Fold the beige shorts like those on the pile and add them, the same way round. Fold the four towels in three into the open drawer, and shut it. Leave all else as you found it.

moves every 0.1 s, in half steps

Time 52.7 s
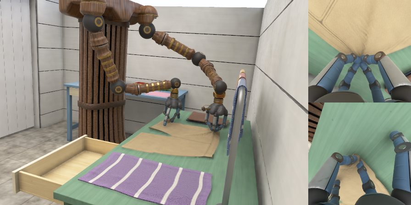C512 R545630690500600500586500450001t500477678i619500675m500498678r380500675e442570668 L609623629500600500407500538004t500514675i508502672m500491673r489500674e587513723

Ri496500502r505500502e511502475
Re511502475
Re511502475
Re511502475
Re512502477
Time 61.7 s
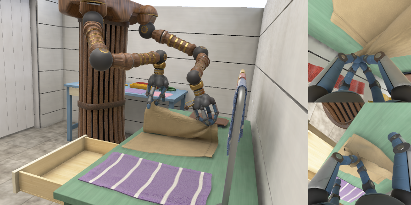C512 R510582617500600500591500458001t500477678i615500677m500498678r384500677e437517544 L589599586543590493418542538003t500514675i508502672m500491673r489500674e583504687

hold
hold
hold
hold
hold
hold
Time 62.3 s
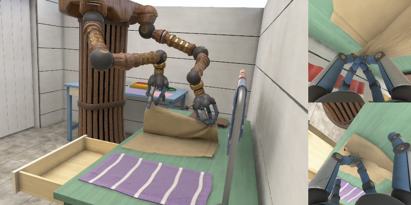C512 R510582617500600500591500458001t500477678i615500677m500498678r384500677e437517544 L589599586543590493418542538003t500514675i508502672m500491673r489500674e583504687

R491502484502500499500 L493502492502500499500
R484508463504500499500 L489506478
R479512454504500499500 L487508473503500497500
R480512456504500499500 L487506473
R483512459504500499500 L488508476502500499500
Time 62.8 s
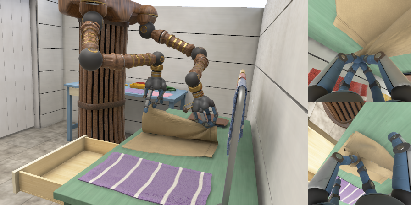C512 R507585607501600504591500458001t500477678i615500677m500498678r384500677e426517541 L586601580544590496418542539003t500514675i508502672m500491673r489500674e579505680

R483514461504500499500e450494487 L489508478502502499500
R484514463504500499500 L491508480503502497500
R484514463504500499500 L491508480
R484516463506500498500 L489510480502500499500e478500465
R485518465 L490510482502500499500e478500465
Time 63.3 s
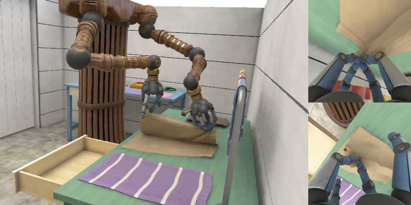C512 R502590597503600509591501459001t500477678i615500677m500498678r384500677e412516539 L584605574544590498419541541003t500514675i508502672m500491673r489500674e574506672

R487518466503498497500 L492510482501500497500
R488520468503498497500 L493512483502500499500
R486520469504500499500 L493510483502500499500
R486520471504500499500 L493512483501500497500
R489522472504500499500 L493514485503500497500
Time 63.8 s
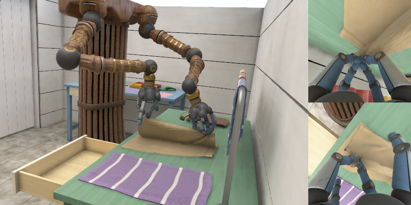C512 R499595588504599512591501459001t500477678i615500677m500498678r384500677e401517539 L582608569545589500419541541003t500514675i508502672m500491673r489500674e568507665

R489522472504500499500 L491514486
R487522473504500499500e473500502 L494512487502500499500
R488524476504500499500e478502503 L494514487502500499500
R490526476504500499500e478504503 L494514489502500499500
R491526478504500499500 L494514489501502497500
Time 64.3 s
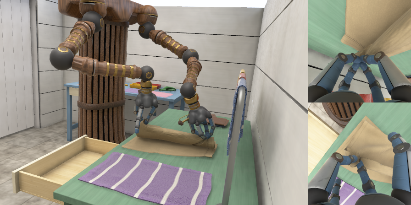C512 R496603580506598517592501460001t500477678i615500677m500498678r384500677e393518540 L580613564546589503419541543003t500514675i508502672m500491673r489500674e561510658

R491526478504500499500 L496514489501502497500
R491528480503500497500 L494516489502500499500
R491528480503500497500 L493518492504500499500
R490528482504500499500 L493518492
R490530482504500499500 L495518491501500497500
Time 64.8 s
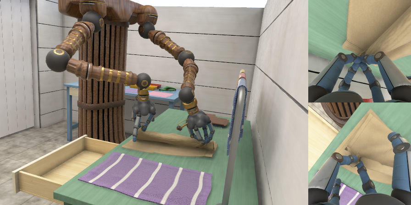C512 R494611574508597521592501460001t500477678i615500677m500498678r384500677e388521542 L579618560547588506420540544003t500514675i508502672m500491673r489500674e554513653

R493532483504498499500 L498518492501500497500
R493532483504498499500 L496518493502500499500
R494530487504500499500 L497516497502500499500
R496518493 L498510501
hold
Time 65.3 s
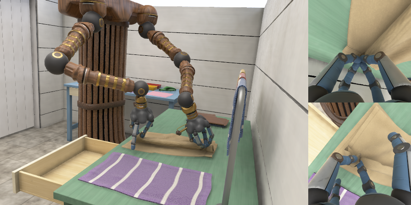C512 R493619570509597524592502461001t500477678i615500677m500498678r384500677e386524545 L578623559548587507420540545003t500514675i508502672m500491673r489500674e546515648

hold
R499498504
Re503496497
hold
hold
R499498503500500500500
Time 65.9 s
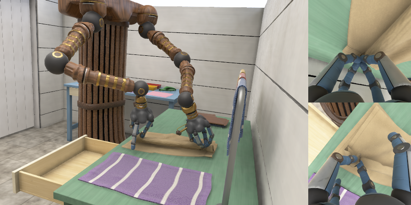C512 R493619570509597524592502460001t500477678i615500677m500498678r384500677e386524544 L578622559548588507420540545003t500514675i508502672m500491673r489500674e546515648

hold
hold
R498496501 L498496501
R497496499 L496494495
R497496497 L494494489
R497496497t500522487m500466474 L494496489m500521485
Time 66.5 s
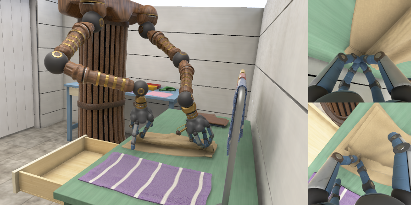C512 R492618569509597524592502460001t500477678i615500677m500498678r384500677e385524544 L577622556548588507420540545003t500514675i508502672m500491673r489500674e545515647

R497496497t500512492i508500497m500484488r493500497 L496496495t500495495i492498493m500509492r511500491
R497496497t500493498i517500491m500514499r483500491 L497494499t500515501i517498503m500484502r486500501
R499494498t500480501i522500487m500544501r474500484 L500494500500500500500t500522503i526498506m500474505r470500505
R499494498t500476502i520500486m500548500r478500485 L498496501t500530505i536498508m500465507r465500506
R497496499t500482503i515500489m500542503 L497496499t500520504r474500505
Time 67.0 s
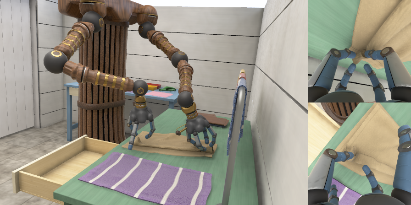C512 R492617568509597524592502460057t500458678i638500664m500534678r358500661e385523544 L577621555548588508420540545055t500539678i535500678m500465678r462500678e542515645

R497496499t500494501i510500492m500519500r494500494 L497494499i515500502r488500501
R497496499m500505500r496500496 L497494499
R499496498r496500496 L496496501
R499496498m500499500r497500497 L496496501
R499496498 L498494501
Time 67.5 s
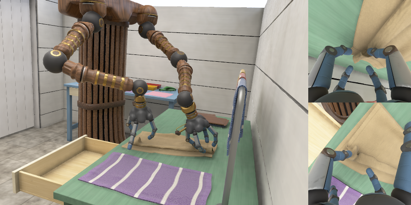C512 R491617567509597524592502460070t500455679i645500658m500545679r359500662e384523544 L576621554548588507420540545070t500545679i545500679m500455679r455500678e541515644

R497496499 L497494499
R497496499r497500497
R497496499r497500497 L498496501
R499496498r497500497 L498494501
R499496498r494500494 L497494499
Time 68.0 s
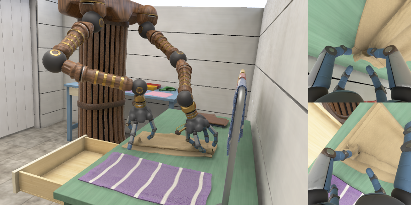C512 R491616566509597524592502460070t500455679i645500658m500545679r361500664e384522544 L576620553548588507420540545070t500545679i545500679m500455679r455500678e539514643

R497496499 L497494499
R497496499e503494495
R497496499e503494495 L496494501
R499496498e504498499 L498496501
R499494498e502498499 L498496501
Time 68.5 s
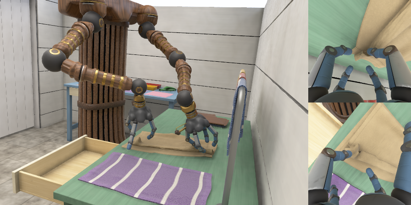C512 R491616565509597524592502460070t500455679i645500658m500545679r360500663e383521543 L576620551548588507420540545071t500545679i545500679m500455679r455500678e538514642

R498496501e502498499 L499496503
hold
hold
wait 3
R501498504 L498496507
hold
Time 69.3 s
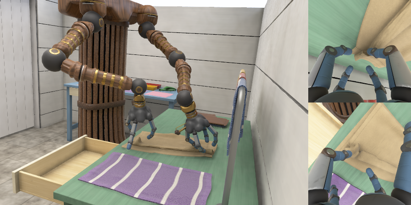C512 R491615565509597524592502460070t500455679i645500658m500545679r360500663e383521543 L575619551548588507420540545071t500545679i545500679m500455679r455500678e537514642

hold
hold
hold
R499492504499498498500t500496500m500505500 L498492507500502500500t500504499i504500500m500496500r496500500
R499488504497496499500t500490500m500510500 L499486509501506502500t500510499i510500500m500490500r490500500
R501484504498494501500t500485500m500515500 L501482510501506504500t500515500i515500500m500485500r485500501
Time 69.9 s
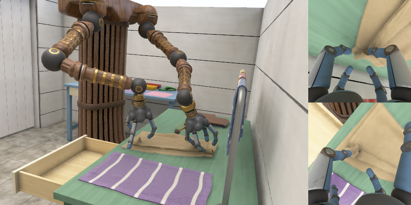C512 R490614565509597524592501462077t500451679i645500658m500548679r360500663e383520543 L575618552548588507421539547077t500549679i548500679m500452679r452500678e541513643

R502484506498494501500t500483500m500518500 L499482511501506504500t500517500i518500500m500482500r482500500e518486505
R500484506496494501500t500482500m500519500 L500482513501508504500t500516500i517500500m500483500r483500500
R499482504496492501500t500482500m500519500 L500478513501510504500
R499480504496492499500t500482500m500519500 L501478516502508506500m500494500
R501480508496492499500t500482500m500519500 L502478518502508506500
